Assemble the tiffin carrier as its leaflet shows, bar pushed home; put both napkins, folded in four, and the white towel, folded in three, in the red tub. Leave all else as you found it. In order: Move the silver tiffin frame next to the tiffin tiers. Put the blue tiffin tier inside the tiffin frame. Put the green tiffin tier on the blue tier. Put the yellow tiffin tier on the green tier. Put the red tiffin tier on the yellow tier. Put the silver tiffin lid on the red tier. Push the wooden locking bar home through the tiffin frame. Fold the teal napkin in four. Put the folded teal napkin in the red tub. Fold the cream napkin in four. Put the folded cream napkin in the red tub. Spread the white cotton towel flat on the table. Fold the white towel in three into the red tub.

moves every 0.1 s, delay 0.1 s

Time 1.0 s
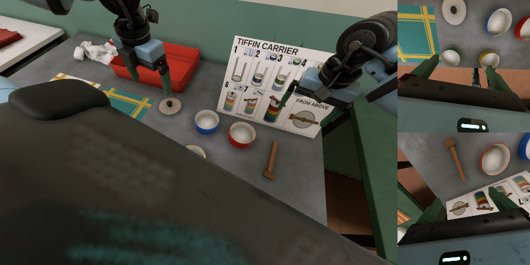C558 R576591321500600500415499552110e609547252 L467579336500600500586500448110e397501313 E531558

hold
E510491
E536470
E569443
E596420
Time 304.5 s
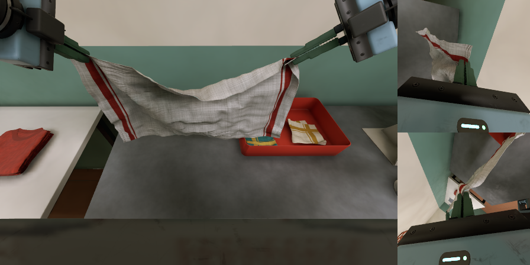C552 R552542333433570525545565438002e634540268 L440542332509575566510433574002e370531267 E500552

L500500500
hold
hold
hold
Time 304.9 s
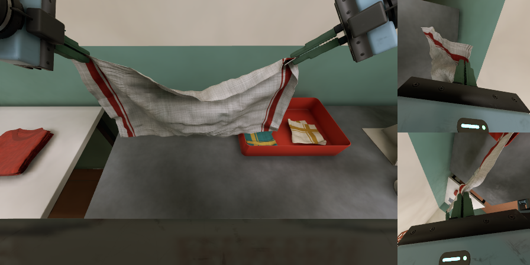C552 R552542333433570525545565438002e634540268 L440542332509575566510433574002e370531267 E500552

hold
R500500501 L500500501
R501500503 L500500503 B498500500
R501500504e499497501 L501500504 B496500500
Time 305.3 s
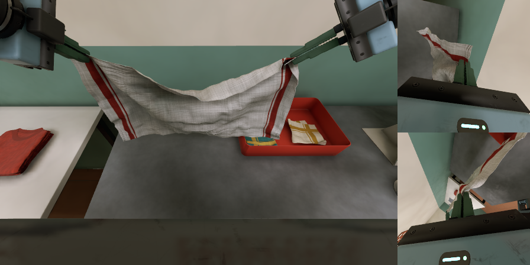C552 R552542333433570525545565438002e634540268 L440542332509575566510433574002e370531267 E500552

R501500504e499496501 L501500504 B495500500
R501499505 L501499505 B494501500
R501500508 L501500508 B492501500
R500500510 L500500510 B491501501
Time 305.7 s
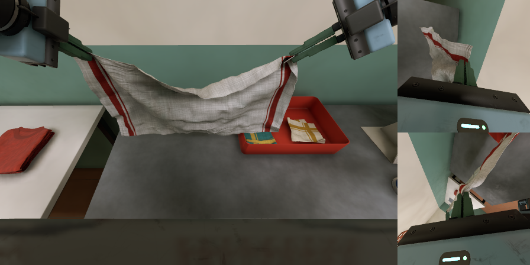C552 R552542335433570525545565439002e633539269 L440542334509575566510433574002e371531269 E500552

R501500510 L501500510 B490501501
R502500511 L502499510 B489501500
R502500512 L501499512 B488501500
R501500513 L501500513 B487501500
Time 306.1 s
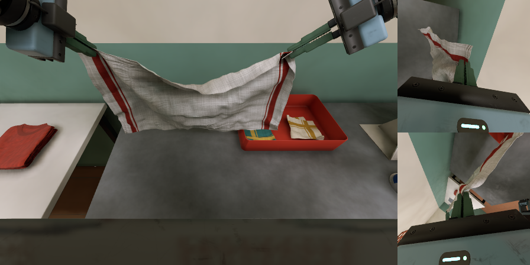C552 R553542340433570525545565438002e631539272 L441542339509575566510433574002e372531271 E500552

R501500514 L501500514 B486501500
R502500514 L502500515 B485502501
R502500515 L502500515501500500500 B484502501
R501500516 L502500516 B484502500
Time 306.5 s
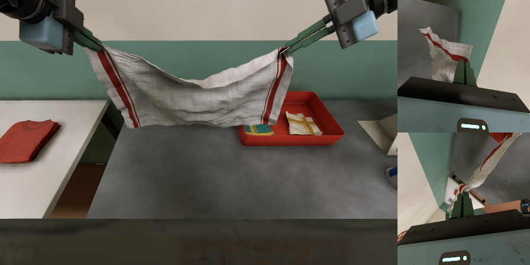C552 R553542347433570525545565438002e627539276 L441542346509574566510433574002e375531274 E500552

R502499516500501500500 L501500516 B484501500
R503500517 L502500517e506497506 B484501501
R503500517 L502500517 B483502501
R502500517 L502499516 B483502500
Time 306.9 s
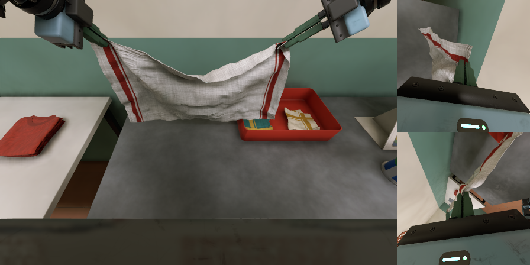C552 R554542353433570525544565438002e625538280 L442542353509574566510433574002e377531278 E500552

R501499516 L501500516 B483502500
R501500517 L502500517 B484501501
R502500517 L502500517 B484501501
R502500516 L502500516500500501500 B484501500
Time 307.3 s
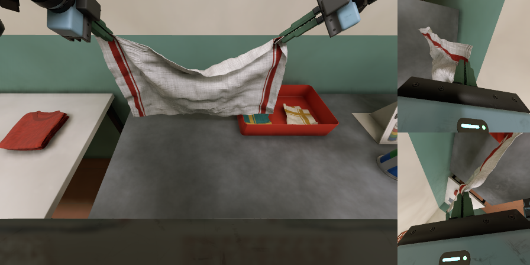C552 R555542361433570525545565438002e621538284 L443542360509574566510433574002e381530281 E500552

R502499515 L502500515 B485502500
R502499514 L502499513 B486502500
R501500514 L501500514 B487502501
R501501513 L501501514 B487501501
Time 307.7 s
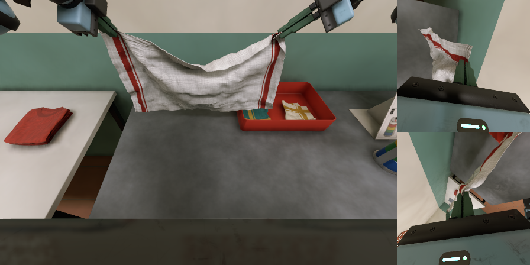C552 R556542368433570525544565438002e615537288 L444542367509575566510433574002e385530284 E500552

R502500512 L501500512 B488501500
R502500510 L502499510 B489501500
R501500509 L502499509 B490501500
R500500509 L500500508 B492501500
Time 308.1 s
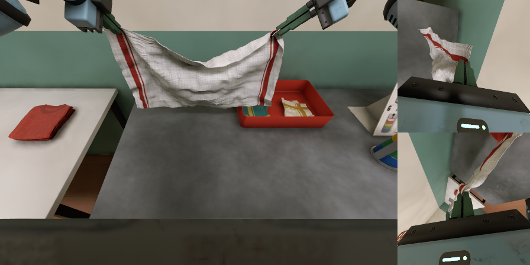C552 R556542372433570525544565438002e611535291 L444542372509574566510433574002e388530286 E500552

R501500508 L500501507 B493501500
R501500506 L501501506 B494500500
R500500504 L501500505 B496500500
R501500502 B498500500
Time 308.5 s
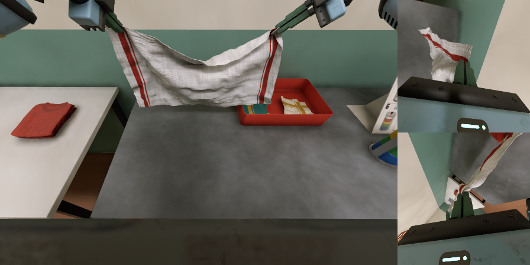C552 R556542375433570525544565438002e609535292 L444542374509574566510433574002e389530287 E500552

R501501502 L500500502
hold
hold
R500499500
